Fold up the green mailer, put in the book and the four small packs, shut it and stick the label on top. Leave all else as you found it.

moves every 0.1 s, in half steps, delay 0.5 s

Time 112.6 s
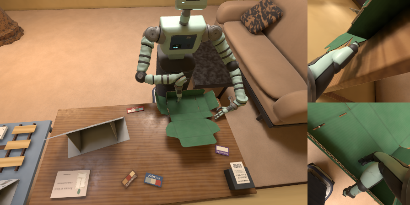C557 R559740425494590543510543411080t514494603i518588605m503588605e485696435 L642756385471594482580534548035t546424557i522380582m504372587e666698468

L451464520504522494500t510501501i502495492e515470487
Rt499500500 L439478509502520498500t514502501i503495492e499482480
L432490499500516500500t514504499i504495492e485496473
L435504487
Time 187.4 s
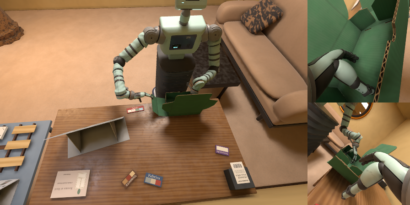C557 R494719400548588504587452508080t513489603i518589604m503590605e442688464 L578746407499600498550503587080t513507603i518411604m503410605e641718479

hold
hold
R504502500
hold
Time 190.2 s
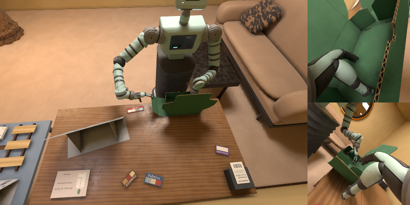C557 R495719401547588504588453508080t513489603i518589604m503590605e442687464 L578746407499600498550502587080t513507602i518411604m503410605e641718479

hold
Lm501498501
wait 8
R494534500500500494500
R486566497501500486500
R484576497501500482500e536548494
R486572497503502484500e544548492
R494546498e528528493
R500516500500500500500
hold
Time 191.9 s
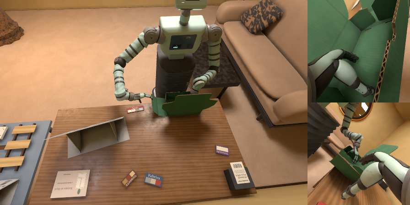C557 R493726400552585505585448508080t513489603i518589604m503590605e445691464 L578746407499600498550503587080t513507602i518411604m503410605e641718479

hold
hold
R516504501500500498500t500506501i500496501m500498500e508510502
R532504502500500494500t500510501i500491501m500493500e520524507
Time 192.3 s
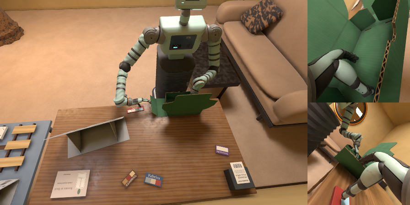C557 R491735400559581505581441506080t513489603i518589604m503590605e451698463 L578746407499600498550503587080t513507602i518411604m503410605e641718479

R548494504501500490500m500488500
R562484505501500488500t499507500i500493500m500489500
R568486505503500486500t499505500i500493500m500494500
R568494505503500484500t500506501i500496501m500499501
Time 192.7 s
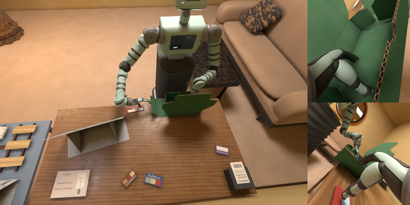C557 R493736400559581505580441506080t513490603i518588604m503589605e452699463 L578746407499600498550503587080t513507602i518411604m503410605e641718479

R566516505501500480500t500502500i500497500m500498500
R562534505501500476500i500499500m500498500 Lt500499500
R548534504501500480500
R536526502501500488500e536520500
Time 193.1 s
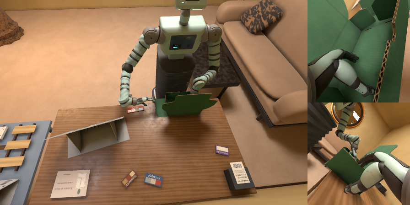C557 R507732401567574506573432506063t513501604i518577605m503578605e457705465 L578746407499600498550503587080t513507602i518411604m504410605e641718479

R526514501e528516503
R524502503e518512507
R528476503t500506501
R532454502t500508501
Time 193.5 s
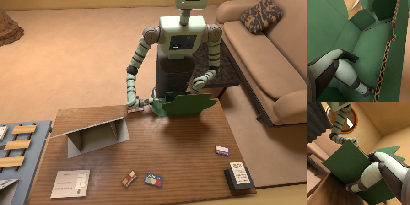C557 R518737402577563507563422505060t513503604i518576605m503576605e466711465 L578746407499600498550503587080t513507602i518411604m504410605e641718479

R540454504500500496500t500511501
R548468504502500494500t500513501 Lt502499501m503499501
R552488505t500515501
R552508505t500516501 Lm503501501
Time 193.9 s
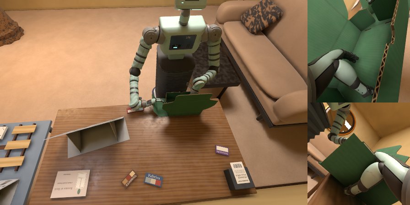C557 R522735403578562506562422505068t513495604i518576605m503576605e470713466 L578746407499600497550503587080t512507602i518411604m502410605e641718479

R540518504500498494500t500516500
Rt500517500 Lt504498500m504503500
Rt500517500
Lm504504501
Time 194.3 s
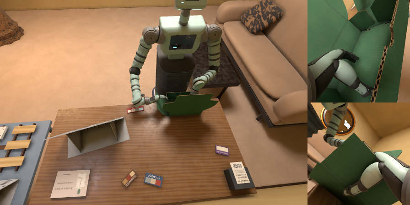C557 R529726403578562506562422505067t513496604i518576605m503576605e470714467 L578746407500600498550502587080t511508602i518411604m502408605e641718479

Rt500516500 Lt504498501
Rt500510500i500497500m500498500 Lt504498501m503505502
R528522503502500504500t500504500i500491500m500492500 Lt504498501m503506502
R540528504501500514500t500501500i500487500m500488500 Lm503506502
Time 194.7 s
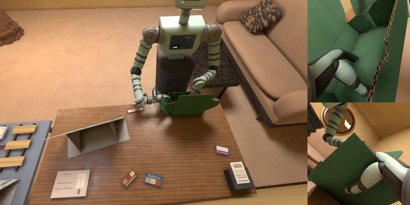C557 R532726404578562506562422505063t513500604i518576605m503576605e472715467 L578746407500600498550502587080t512509602i518411604m503407604e641718479

R542532504499498522500i500487500m500488500 Lm503506502
R536532502499498528500i500496500m500495500
R526530501498500530500t500516501i500498500m500501500
R518528503498500530500t501533499i500491498m500498499
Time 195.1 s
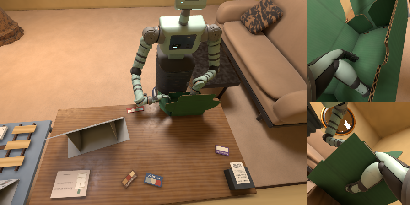C557 R533726404576564506564423505059t513501604i518573605m503574605e472715467 L578746407500600498550502587080t513509602i518411604m503408605e641718479

R514524503498498530500t502548492i499481494m500492497 Lt501498500
R514520501498498530500t503552489i499480493m500490497 Lm503502501
R514520501498500530500t503550486i500485494m500491497
R514520501498500530500t504545482i500488495m500489497 Lt501499500m503501501
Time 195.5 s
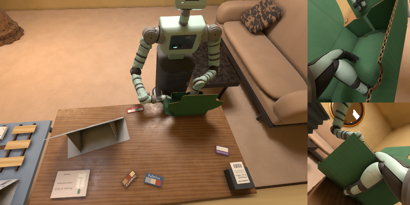C557 R537731404559581504580441506055t513495604i518563605m503564605e471714466 L578746407499600497550503587080t514508603i518411604m503412605e641718479

R512520503499498526500t503535485i500491498m500489498 Lm503500501
R510520503499498524500t499489504i501521508m500506504 Lm503499501
R508522500499500524500t499486504i501524507 Lt501499500
R508520500499500524500t499487503i501524506 Lm503498501
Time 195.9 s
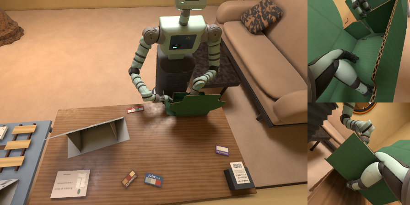C557 R537734404537593502593463507016t514520604i517542599m503555602e468711462 L578746407499600497550503587080t514507603i518411604m503413605e641718479

R502512500499500516500t499493501i500507501 Lt500499500
Rt499497500i500498499m500502500 Lm502498501
Rt499500500m500501500 Lm502497501
Rt500502499
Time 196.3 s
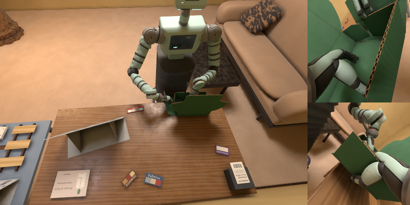C557 R537738404515599501599485508026t513518605i518558606m503556605e467708458 L578746407499600497550503587080t514507602i518411604m504413605e641718479

Rt500503499i500499500 Lt499499500m502497501
Rt500504499 Lm502496501
Rt500504499 Lt498499500
R500504502
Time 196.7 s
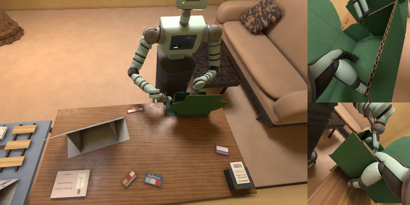C557 R537739404510599501599490508032t512514605i518560605m503559605e467707456 L578746407499600497550503587080t514507602i518411604m504412605e641718479

Rt501503500 Lm501495500
Rt501503500
R500504500
Rt501503500 Lm502494499
R500504500
R500506500500500502500t501500500i500496500m500496500e504502500 Lm502494499
R500510500500500508500t500499500m500495500 Lm501496500
R500512500497500512500i500495500m500495500
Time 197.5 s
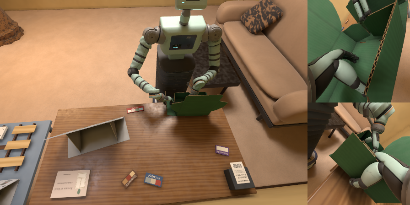C557 R537739404510599501599490508027t512519604i518559605m503559605e467707456 L578746407499600497550503587080t513506602i518411604m503412606e641719479

R500512500497500514500i500495500m500495500
R500512500499502512500i500495500m500495500 Lm500498500
R500510500i500495500m500495500
R500510502i500495500m500495500 Lm500499501
R500508502i500495500m500495500
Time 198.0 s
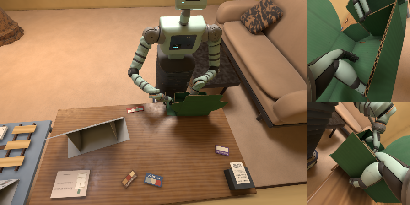C557 R537740404507600501599493509024t513518604i518556605m503555605e468707456 L578746407499600498550502587080t513506602i518411604m504409605e641718479

R500506500i500495500m500495500
R498502500i500494500m500494500 Lm500500501
R496500500500500498500t501506499i499496499m500498499
R496500500501500488500t502522494i499488494m501494496 Lt500500501
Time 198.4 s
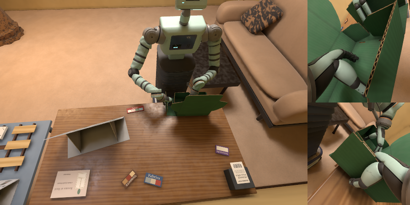C557 R536741404500600500600500508019t512518604i518550605m503549605e468707455 L578746407499600498550502587080t513507602i518411604m504408605e641718479

R496500498501500480500t504535486i498481488m501490493 Lm500501501
R496500500501500478500t505538481i498481486m501489493
R500500500503500478500i499486490m500493496 Lt501499500m500501501
R502502500503500478500t504535481i498482489m500494498
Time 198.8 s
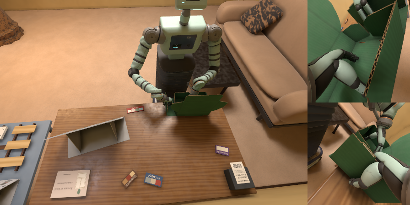C557 R536741404501600500600499508014t512518604i518544606m503545606e468707455 L578746407499600498550502586080t513506602i518411604m504408605e641718479

R504504500501500478500
R504504500501498476500m500494497
Rt505535480i498482488 Lt502499500
R508504500499500510500 Lm500502500
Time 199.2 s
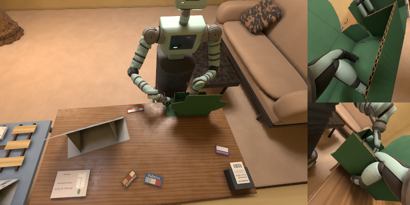C557 R535741404515599501599485508000t513527603i517536601m504537600e467708459 L578746407499600498550502586080t512507603i518411604m503409605e641718479

R512504501499500528500
R512504501498500534500e502482470
R510504501498500530500e503486472 Lm501503501
R508504500499500518500 Lt503499501
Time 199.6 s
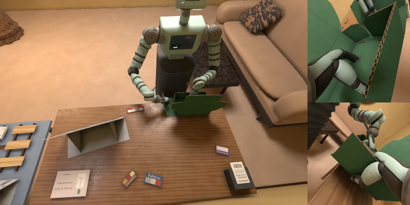C557 R535740404531595502595469508000t513526603i517535602m504536601e467710462 L578746407499600498550502586080t512507602i518411604m503409605e641718479

Lm500503502
Lm500503502
Lt502499500m500503502
hold
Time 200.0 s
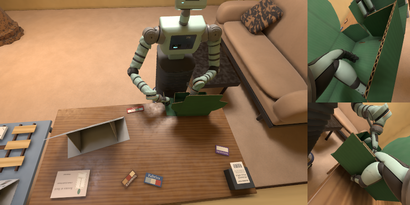C557 R535741404510600501599490508000t513526603i517535602m504536601e467707458 L578746407499600498550502586080t513507602i518411604m503409604e641718479

hold
Lm500504502
hold
Lt503499500
L502516502504500498500
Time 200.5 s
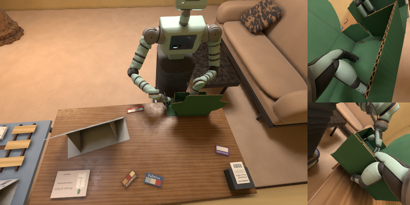C557 R535741404507600501599493508000t513526603i517535602m504536601e467707457 L578746407499600498550502586080t513507602i518411604m504409605e641718479

hold
hold
Lm500505501
hold
Lt501499500
Lm500505502
hold
hold
hold
hold
Lm500506502
Lt500499500
Lm501506502
hold
hold
hold
hold
Lm501507502
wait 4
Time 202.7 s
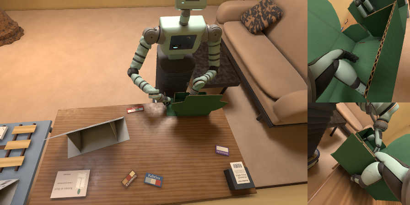C557 R535741404507600501599493508000t513526603i517535602m504536601e467707457 L578746406499600497550503586080t514507602i518411604m503410605e641718479

Lt499499500
hold
hold
hold
hold
hold
Rt504535481i498482487 Lm501508501
hold
hold
Lt499498501
hold
Lm501508502
hold
hold
Lm501508503
Lt498499500
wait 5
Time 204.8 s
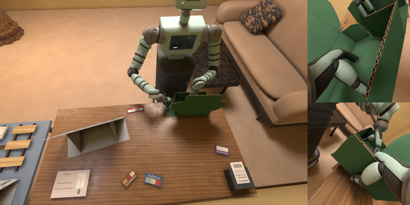C557 R535741404507600501599493508000t513526603i517535602m504536601e467707457 L578746406499600498550502586080t514507603i518411604m503410605e641718479

hold
hold
Lm501508501
hold
hold
hold
hold
hold
hold
hold
Lm501508502
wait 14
Lm501509503
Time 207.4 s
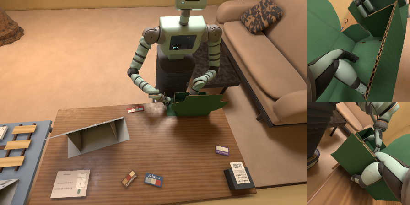C557 R535741404507600501599493508000t513526603i517535602m504536601e467707457 L578746406499600498550502586080t513507602i518411604m503410605e641718479

hold
hold
hold
hold
hold
Lt500499500m501508501
hold
hold
hold
hold
hold
hold
hold
hold
Rt503535481i498481486
hold
hold
hold
Lt501499500
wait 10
